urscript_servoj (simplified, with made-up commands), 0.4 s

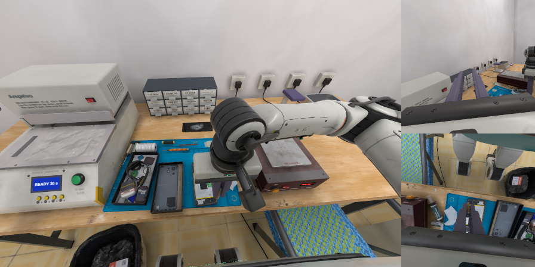R joints 82 27 -79 130 -91 100 -78, 291 -70 93, 1 0 -100, 0 100 0, 9. L joints 57 129 -71 126 30 47 -114, 377 345 354, 73 -68 1, -68 -73 0, 24. Torso joints 260. Base. Head -5 46. Camera 150 -7 481, 70 -6 -72, -9 -100 0
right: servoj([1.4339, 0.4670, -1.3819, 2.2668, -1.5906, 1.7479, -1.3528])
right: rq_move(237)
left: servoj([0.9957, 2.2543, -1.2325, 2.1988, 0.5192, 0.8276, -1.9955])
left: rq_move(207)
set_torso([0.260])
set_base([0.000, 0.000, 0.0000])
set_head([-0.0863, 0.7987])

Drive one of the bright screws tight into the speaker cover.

right: servoj([1.4987, 0.4761, -1.4287, 2.2610, -1.5485, 1.6958, -0.3962])
right: rq_move(255)
left: servoj([0.9916, 2.2599, -1.2126, 2.1971, 0.5205, 0.8274, -1.9785])
set_torso([0.255])
